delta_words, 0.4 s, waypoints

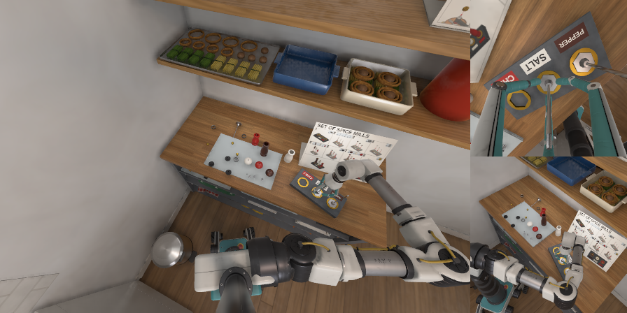R 475 948 299, -1 100 0, -24 -1 -97, 37, tips 0 -26 200, 21 12 199, -21 12 200. Base. Camera 1010, -1 87 49, 100 1 0

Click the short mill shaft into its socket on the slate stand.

R up 85 tipaway 0 open 3t500499500i502501501m499501500 B500500500
